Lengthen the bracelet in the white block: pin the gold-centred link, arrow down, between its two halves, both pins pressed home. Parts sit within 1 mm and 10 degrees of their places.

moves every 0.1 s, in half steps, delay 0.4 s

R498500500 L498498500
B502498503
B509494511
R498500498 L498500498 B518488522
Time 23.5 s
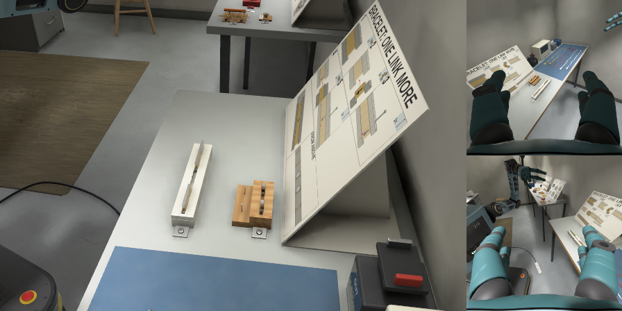C538 R398543345537525589592502461112t519434631i519566631m481566631r481434631e321579313 L434536456550530419414515452112t519566631i519434631m481434631r481566631e397588535

B526481532
B534475542
B542471551
B548468558
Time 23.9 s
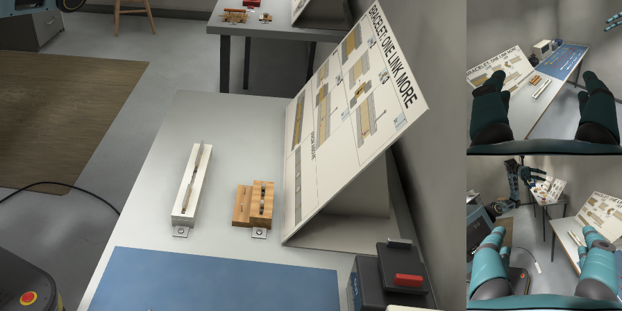C538 R400542345535525590593502463112t519434631i519566631m481566631r481434631e324579312 L435536457552529420415515450112t519566631i519434631m481434631r481566631e396588534

B553465564
B556463568
B558462570
B558462569
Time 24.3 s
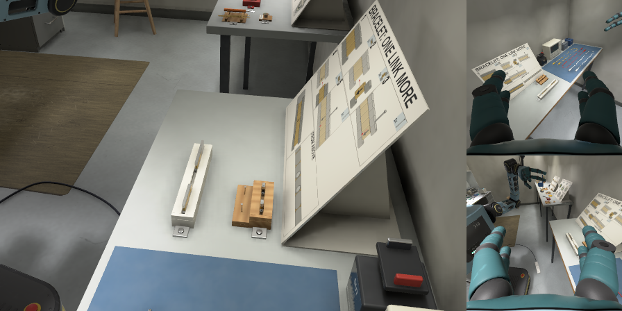C538 R420543339523525594597502475112t519434631i519566631m481566631r481434631e346579299 L439536455562530427422515439112t519566631i519434631m481434631r481566631e392588528

B556463567
B553465564
B548468559
B542472552
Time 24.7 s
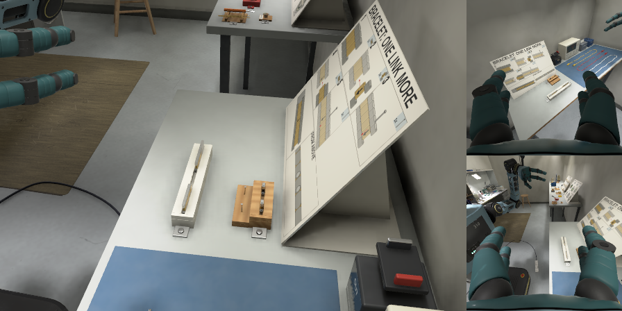C538 R452543338504525597600502495112t519434631i519566631m481566631r481434631e386579284 L448536455575530441435515425112t519566631i519434631m481434631r481566631e386588518

B535476543
B528481534
B519487523
B509493512
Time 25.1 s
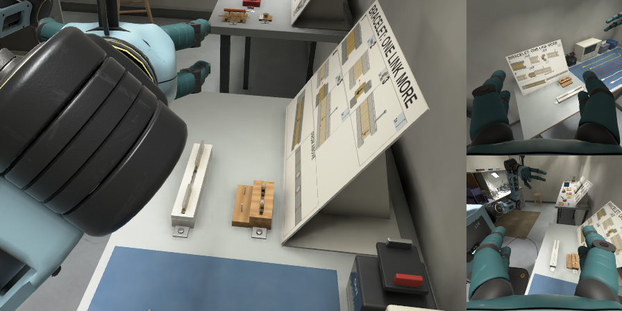C538 R480543342486524596599502514112t519434631i519566631m481566631r481434631e426579277 L455536457585530456450515415112t519566631i519434631m481434631r481566631e383588507

hold
hold
hold
hold
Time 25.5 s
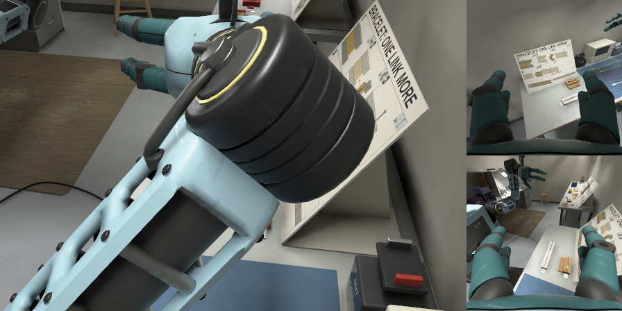C538 R494543346478524594597502522112t519434631i519566631m481566631r481434631e449579276 L458536458588530463458515410112t519566631i519434631m481434631r481566631e382588500

hold
hold
hold
hold
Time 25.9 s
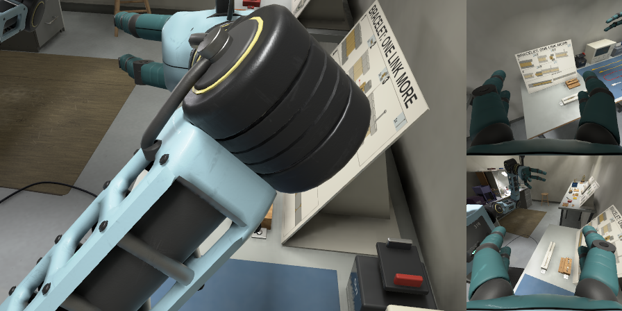C538 R493543347478525594597502523112t519434631i519566631m481566631r481434631e450579276 L457536459588529464458515410112t519566631i519434631m481434631r481566631e382588500

hold
hold
R504514507498502498500t500507500i500493500m500493500r500507500
R510532516494504499500t500512500i500488500m500488500r500512500
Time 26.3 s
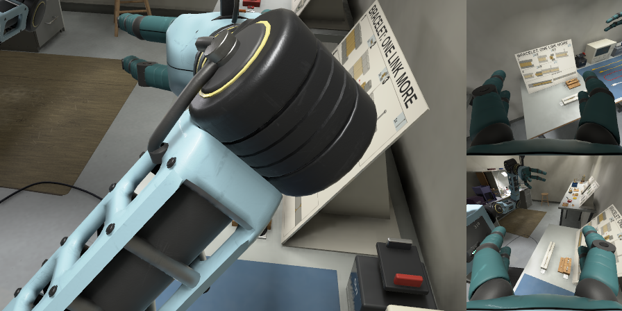C538 R493543346478525594597502523112t519434631i519566631m481566631r481434631e450579276 L458536458588530464458515410112t519566631i519434631m481434631r481566631e382588500

R519558529489508498500t500512500
R529580538485512499500t500511499i500489499m500489499r500511499
R536598549481514498500t500511500i500489500m500489500r500511500
R541610554479516499500t500511500i500489500m500489500r500511500
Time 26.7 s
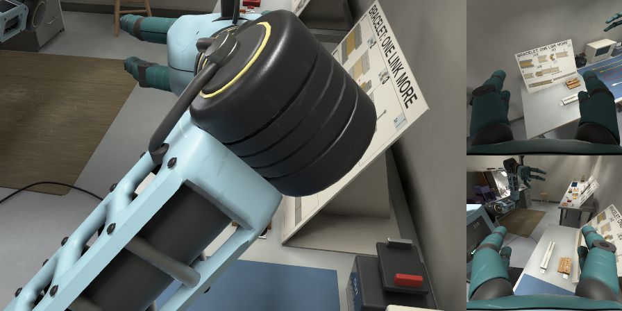C538 R494544347478525594598502522109t519438631i519563631m481563631r481437631e450579276 L458536458588530464458515410112t519566631i519434631m481434631r481566631e382588500

R542616558477516497500t500512500i500488500m500488500r500512500
R544620560477518497500t500512500i500489500m500489500r500511500
R544620560476518495500t500512500i500489500m500489500r500511500
R544622560477518497500t500512500i500488500m500488500r500512500
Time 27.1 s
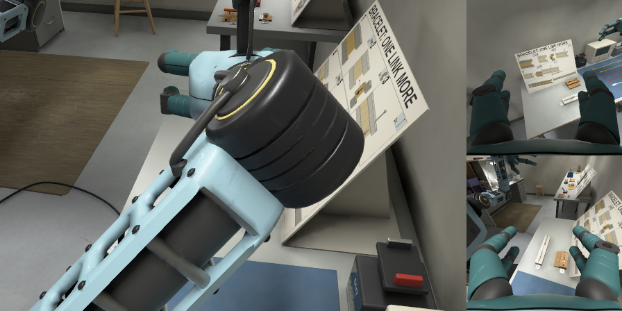C538 R499556353484533593599503516080t519453631i519549631m481549631r481451631e450582277 L458536458588530464458515410112t519566631i519434631m481434631r481566631e382588500

R544622560477518497500t500512500i500488500m500488500r500512500
R544624560477518497500t500512500i500488500m500488500r500512500
R540624559476518495500t500512500i500488500m500488500r500512500
R538624557476518495500t500505500i500488500m500488500r500512500
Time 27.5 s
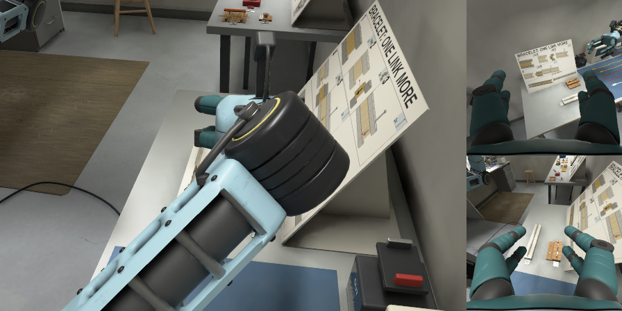C538 R506575363492544590600503507054t519467631i519537631m481537631r481463631e451587279 L458536458588530464458515410112t519566631i519434631m481434631r481566631e382588500

R530622553477518497500t500504500i500494500m500494500r500506500
R523616548479516497500e509516529
R515598538485514497500t500507499i500494498m500494498r500506498
R508578527489510496500t500501499i500498499m500498499r500502499
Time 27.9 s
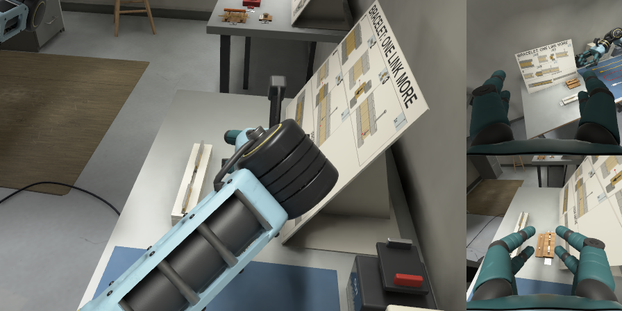C538 R513594372500555584600503498026t519481631i519523631m481523631r481477631e453590284 L458536459588530464458515410112t519566631i519434631m481434631r481566631e382588500

R503548514t500499500i500498500m500498500r500502500
R499526506t500498501
hold
hold
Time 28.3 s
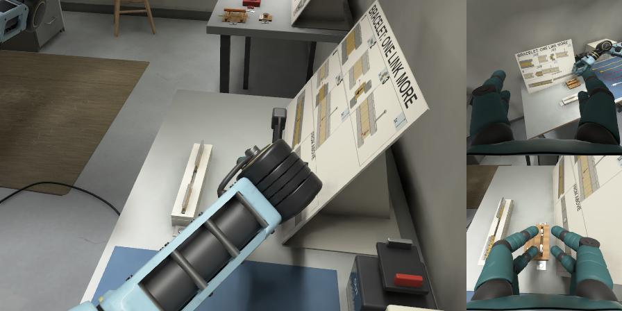C538 R517612379507563577600501490015t519485631i519517631m481517631r481483631e455594289 L458536459588530464458515410112t519566631i519434631m481434631r481566631e382588500

hold
hold
hold
hold
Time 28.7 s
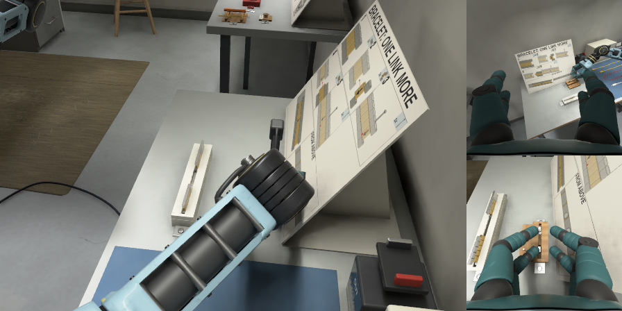C538 R518617381509564576599500488016t519484632i519516631m481516631r481484631e455595290 L458536459588530464458515410112t519566631i519434631m481434631r481566631e382588500

R497498497
R497496497
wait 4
R490508502
R483516508
R483522508
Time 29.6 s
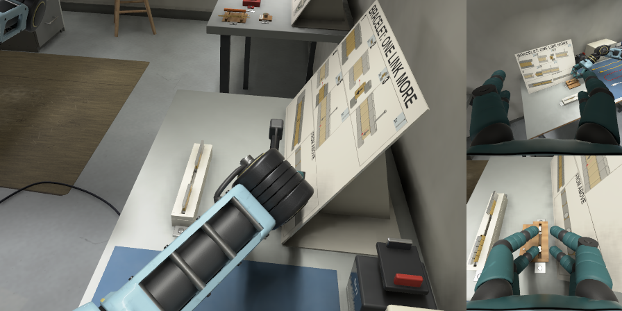C538 R517617380509564576599500488016t519484632i519516631m481516631r481484631e455595290 L458536459588530464458515410112t519566631i519434631m481434631r481566631e382588500

R487522505
R492516502
R496510499
hold
hold
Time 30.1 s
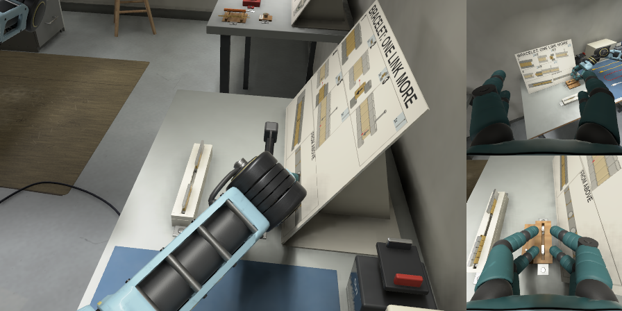C538 R516619382509564576599500488016t519484632i519516631m481516631r481484631e454596289 L458536459588530464458515410112t519566631i519434631m481434631r481566631e382588500

hold
Rt500506500i500495500m500495500r500505500
hold
Rt500507499i500495500m500495500r500505500
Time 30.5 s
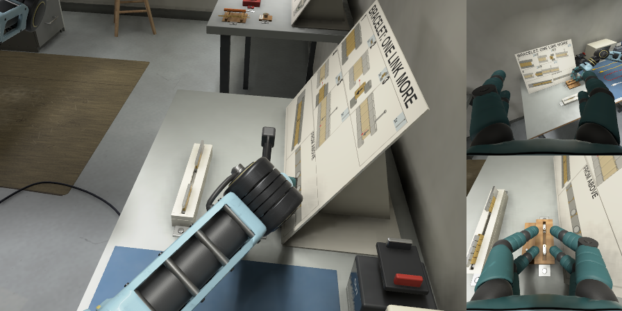C538 R515621382509564576599500488016t519484632i519516631m481516631r481484631e454597289 L458536459588530464458515410112t519566631i519434631m481434631r481566631e382588500

Rt500507499i500495500m500495500r500505500
Rt500506500i500495500m500495500r500505500
Ri500495500m500495500r500505500
Rt500502500i500494500m500497500r500506500
Rt500503498i500495498m500495498r500505498
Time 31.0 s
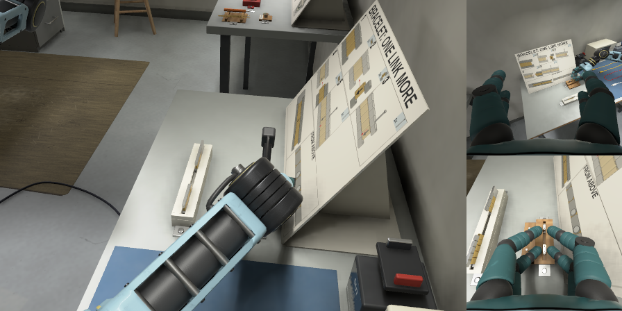C538 R515621382509564576599500488005t519491631i519512631m481512631r481488631e454597289 L458536459588530464458515410112t519566631i519434631m481434631r481566631e382588500

Ri500495497m500494497r500505497
hold
hold
hold
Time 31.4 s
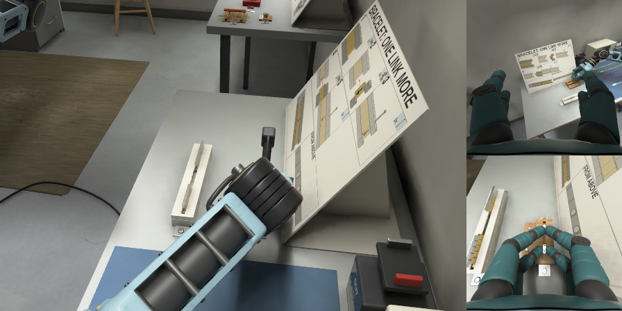C538 R515621382509564576599500488000t519494632i519508632m481509632r481492632e454597289 L458536459588530464458515410112t519566631i519434631m481434631r481566631e382588500

R498490498
R498480498
R492466502
R481458508
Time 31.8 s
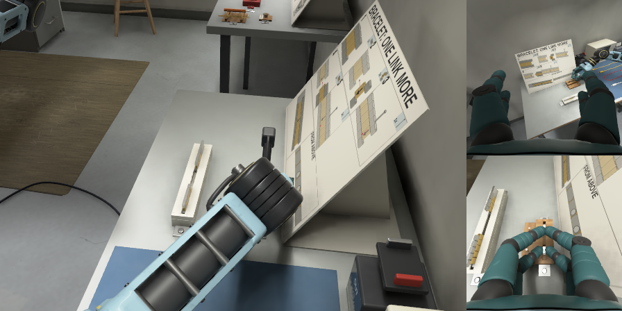C538 R515621382509564576599500488000t519495631i519508631m481508631r481491631e454597289 L458536459588530464458515410112t519566631i519434631m481434631r481566631e382588500

R455464527t500502499i500496498
R430476545
R408488562
R393494572i500497498
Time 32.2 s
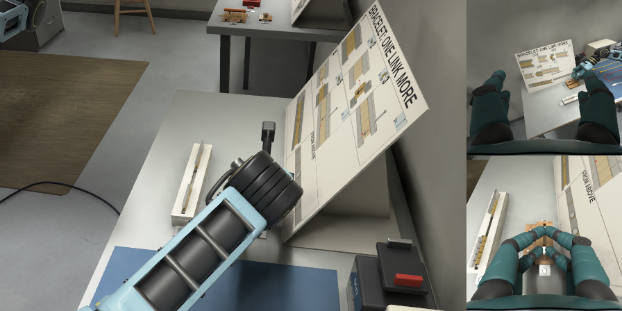C538 R515618382509564576599500488000t519495631i519508631m481508631r481491631e454596289 L458536459588530464458515410112t519566631i519434631m481434631r481566631e382588500

R391498572
R396502567
R414508555
R435514539
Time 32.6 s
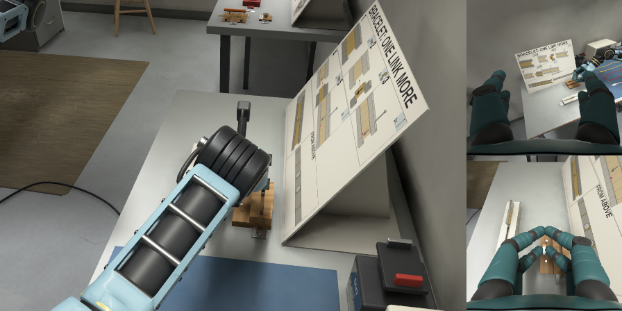C538 R505614389510565576599499488000t519495631i519508631m481508631r481491631e454595288 L458536459588530464458515410112t519566631i519434631m481434631r481566631e382588500

R460512523500500502500
hold
hold
hold
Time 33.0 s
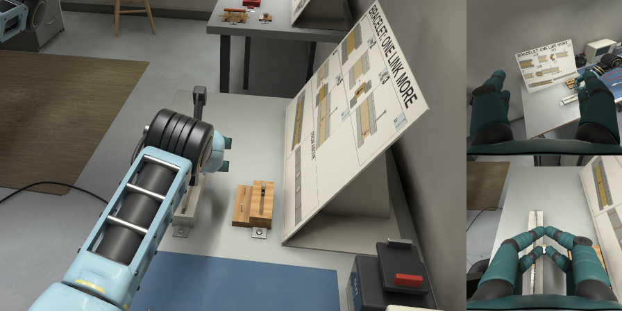C538 R490615399510565576599499488000t519495631i519508630m481508631r481491631e454596289 L458536459588530464458515410112t519566631i519434631m481434631r481566631e382588500

Ri500496499
hold
R498500498
R498506500
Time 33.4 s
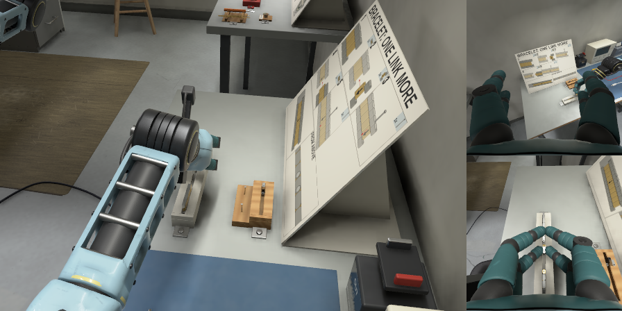C538 R486616402509565576599500488000t519495631i519508630m481508631r481491631e454596290 L458536459588530464458515410112t519566631i519434631m481434631r481566631e382588500

R498514500
R498518502
R499520504
R499516506
R500510508
R500506508
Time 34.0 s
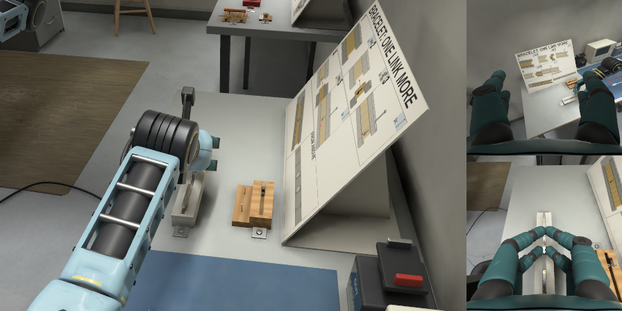C538 R486617402509565576599500488000t519495631i519508631m481508631r481491631e454597290 L458536459588530464458515410112t519566631i519434631m481434631r481566631e382588500

R499504506
R499502506504500499500
R499502506506500499500
R500500508508500498500
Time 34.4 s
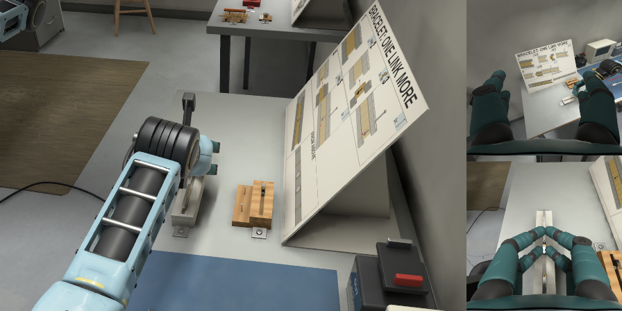C538 R486620403509565576599500488000t519495631i519508631m481508631r481491631e454598291 L458536459588530464458515410112t519566631i519434631m481434631r481566631e382588500

R500500508508500498500
hold
Rt500501499
hold
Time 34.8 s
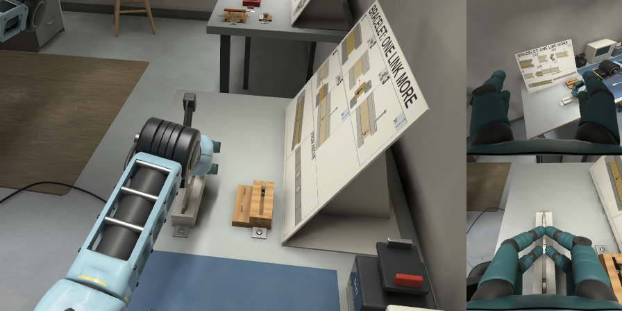C538 R487620404509564577599500488000t519495631i519508631m481508631r481491631e454599292 L458536459588530464458515410112t519566631i519434631m481434631r481566631e382588500

hold
hold
hold
hold
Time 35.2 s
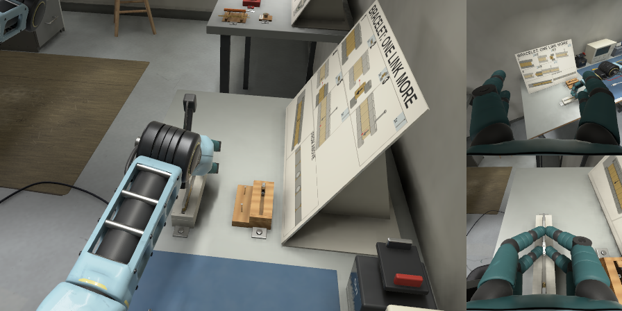C538 R487621406510561578599500488000t519495631i519508631m481508631r481491631e454600292 L458536459588530464458515410112t519566631i519434631m481434631r481566631e382588500

Rt500501500i500498499m500497499r500504499
Rt500496500i500502500m500501499r500500499
Rt500492501i500506501m500505500r500496500
Rt500492501i500507501m500505500r500495500
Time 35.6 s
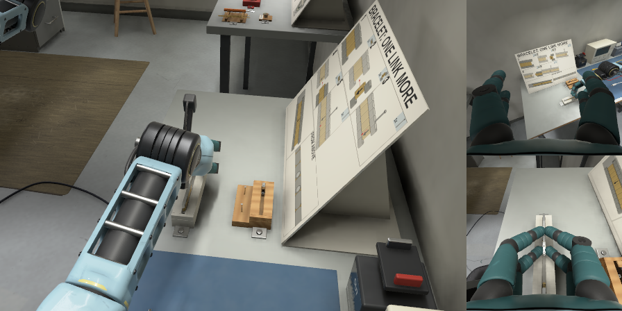C538 R487621406510561579599500488000t519494630i519508631m481508631r481491631e454600292 L458536459588530464458515410112t519566631i519434631m481434631r481566631e382588500

Rm500505500r500495500
Rt500498500i500502500m500503500r500497500
Rm500501500
hold
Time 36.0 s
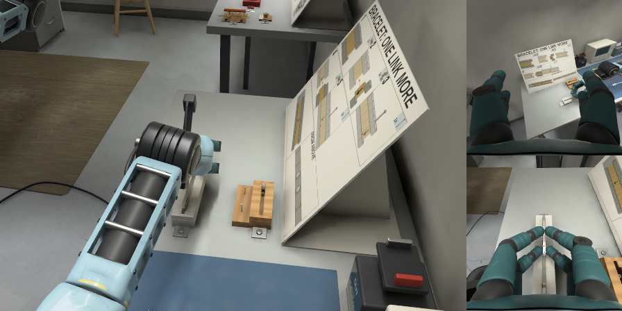C538 R487621406510561579599500488002t519491631i519509631m481510631r481490631e454600292 L458536459588530464458515410112t519566631i519434631m481434631r481566631e382588500

hold
R498498498
R497488497500502500500
R499472496500506500500
R504464491502516498500
R512466483503532497500
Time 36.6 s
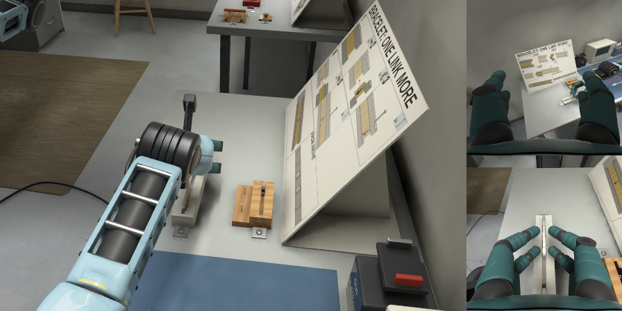C538 R487621406510561579599500488011t519486631i519514631m481514631r481486631e454600292 L458536459588530464458515410112t519566631i519434631m481434631r481566631e381588500

R518476473505544497500
R523486468505550497500
R525494466505554495500
R528498463505554495500
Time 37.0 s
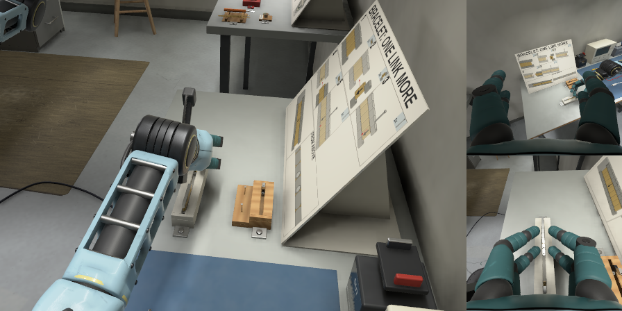C538 R487617405513561578599500483011t519486631i519514631m481514631r481486631e454598292 L458536459588530464458515410112t519566631i519434631m481434631r481566631e382588500

R529498465505556495500
R528498463505556495500
R528498463505556495500
R528500463505556495500
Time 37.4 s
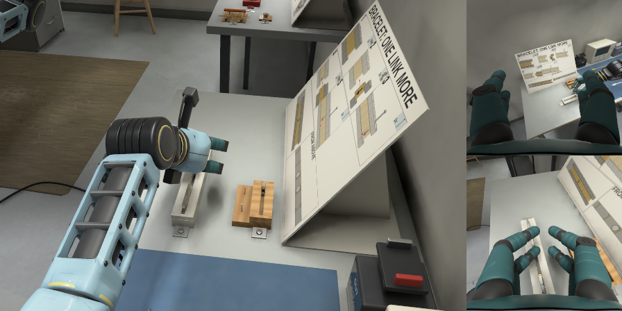C538 R492615400535559573591499458011t519486631i519514631m481514631r481486631e453598288 L458536459588530464458515410112t519566631i519434631m481434631r481566631e382588500

R529500465505556495500
R527500465505556495500
R527502465503556495500
R527502465503556495500
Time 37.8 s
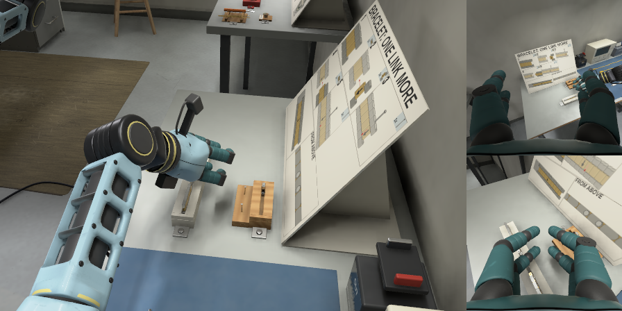C538 R497615395556556561575498434012t519486631i519514631m481514631r481486631e452601288 L458536459588530464458515410112t519566631i519434631m481434631r481566631e382588500

R527504465503556495500e516490535
R527506465503556495500e528460531
R525512468503552495500e533438529
R522518470503548495500e531436530
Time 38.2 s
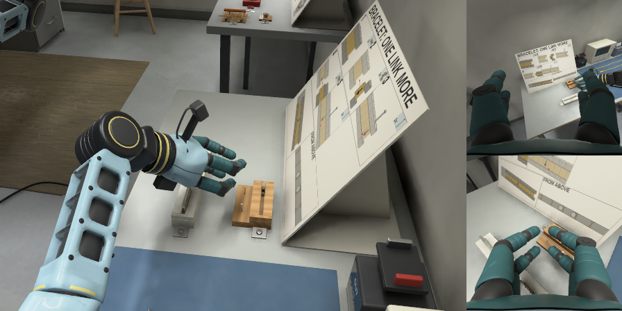C538 R502615389572553544553498415012t519486631i519514631m481514631r481486631e452604291 L458536459588530464458515410112t519566631i519434631m481434631r481566631e381588500

R515518478502536498500e522452526
Re512474518
hold
R501500494500504500500
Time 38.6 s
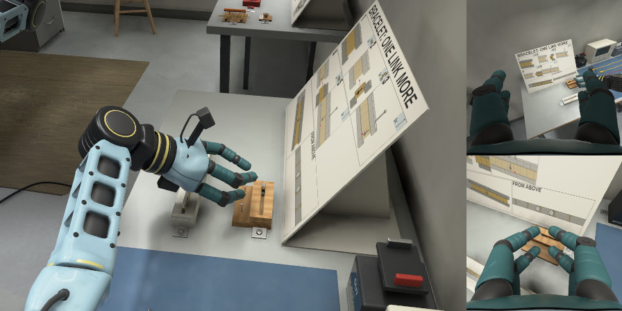C538 R506617384583551522526499404012t519486631i519514631m481514631r481486631e455600296 L458536459588530464458515410112t519566631i519434631m481434631r481566631e381588500

R499500496
hold
R498500498
R496508499e502494502
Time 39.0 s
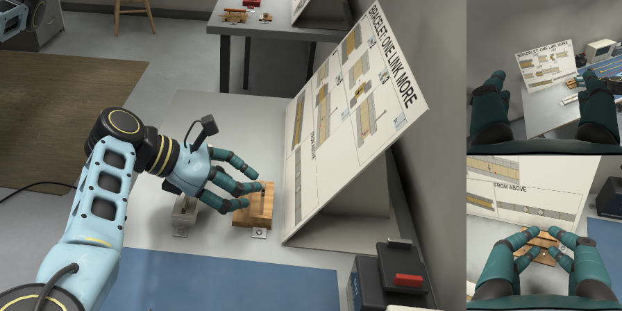C538 R508619382586550512514500401012t519486631i519514631m481514631r481486631e458595299 L458536459588530464458515410112t519566631i519434631m481434631r481566631e382588500

R496518499e502492502
R496526499e504486499
R498526498e503490503
R498520498e502490502
R498516498e502492502
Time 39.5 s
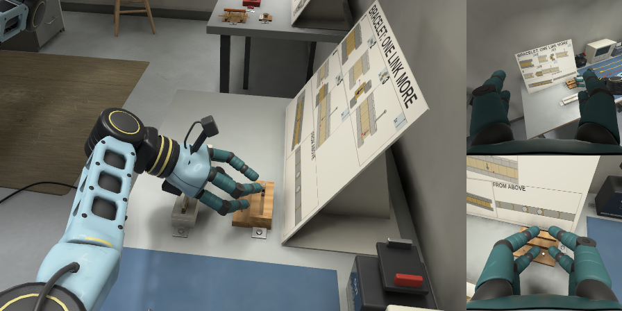C538 R508619382586550512514500401012t519486631i519514631m481514631r481486631e458594299 L458536459588530464458515410112t519566631i519434631m481434631r481566631e382588500

R498510498
hold
hold
hold
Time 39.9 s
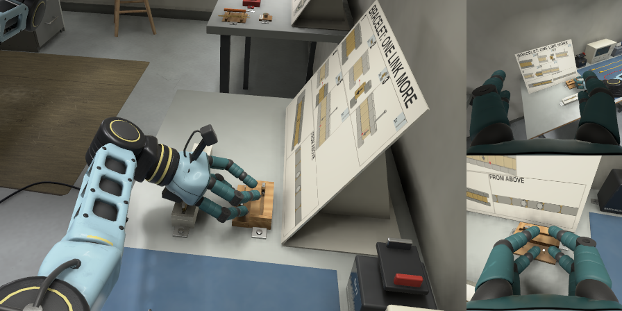C538 R508623382586550512514500401012t519486631i519514631m481514631r481486631e458593299 L458536459588530464458515410112t519566631i519434631m481434631r481566631e382588500

Rt500505500i500495500m500495500r500505500
hold
Rt500505500i500495500
Rt500505500i500495500m500495500r500505500
Rt500505500i500495500m500495500r500505500
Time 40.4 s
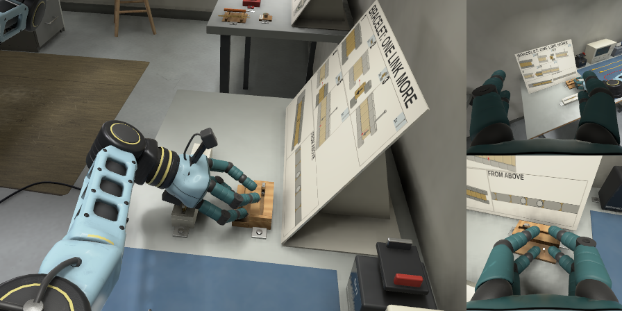C538 R508624382586550512514500401011t519486631i519514631m481514631r481486631e459592299 L458536459588530464458515410112t519566631i519434631m481434631r481566631e381588500

Ri500495500m500495500r500505500
Rt500501499i500497499m500498499r500502499
hold
Rt500501499i500498498
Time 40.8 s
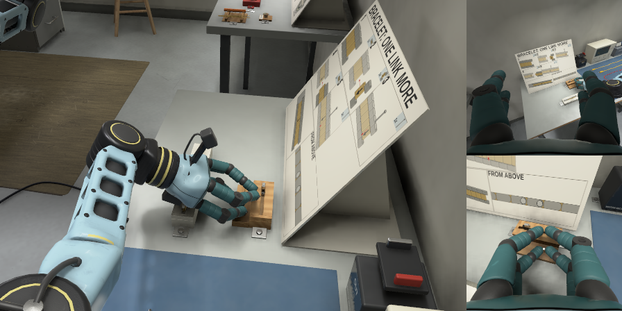C538 R508624382586550512514500401000t519492631i519508631m481508631r481491631e459592299 L458536459588530464458515410112t519566631i519434631m481434631r481566631e381588500

hold
hold
R498494498
R498486498e504482499
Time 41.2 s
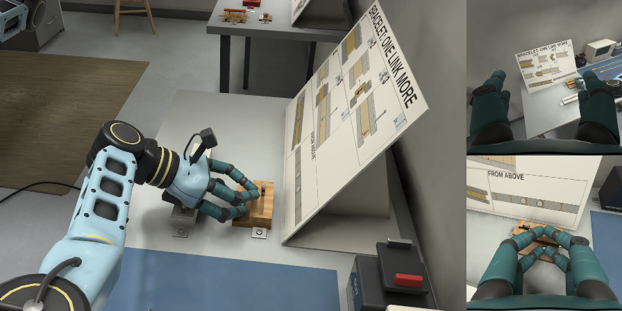C538 R508624382586550512514500401000t519493631i519507631m481508631r481492631e459592299 L458536459588530464458515410112t519566631i519434631m481434631r481566631e381588500

R498476498500494500500e505468493
R498468498500488500500e503462485
R496460501500476500500e496462466
R495454503502464500500e490462447
R489454513502454500500e486470446
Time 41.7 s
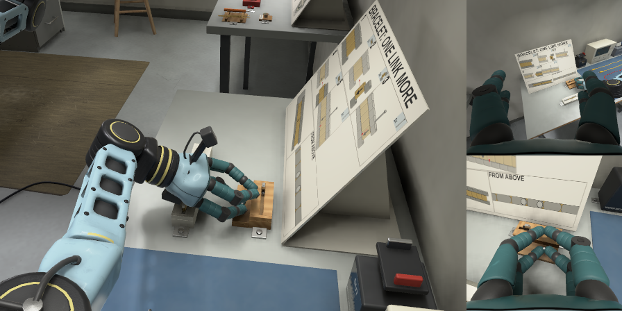C538 R508623382586550512514500401000t519493631i519507631m481508631r481492631e459592299 L458536459588530464458515410112t519566631i519434631m481434631r481566631e381588500

R482458521502448500500e483472444
R474468531502446500500
R472480537502446500500
R469490542502446500500e487502472
